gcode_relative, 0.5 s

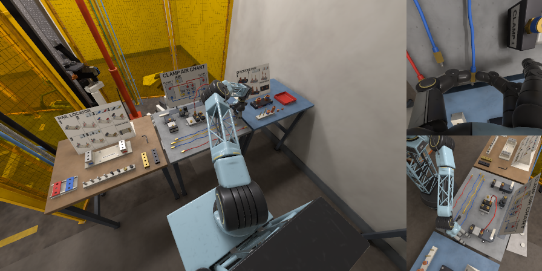R 711 -571 38, 9 3 -100, 95 -29 8, 7, tips 0 -18 158, 30 107 169, 0 12 161, -30 113 167. Camera 8 166 930, 56 -31 -77, -49 -87 0

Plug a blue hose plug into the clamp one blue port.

G91 G1 X11.0 Y7.9 Z21.7 A10.9 B-13.0 C-11.8 S0.0
M100 (thumb) 0.0 2.2 -1.4
M100 (index) 0.0 -3.8 2.8
M100 (middle) 0.0 -4.0 -3.4
M100 (ring) 0.0 -5.5 3.4
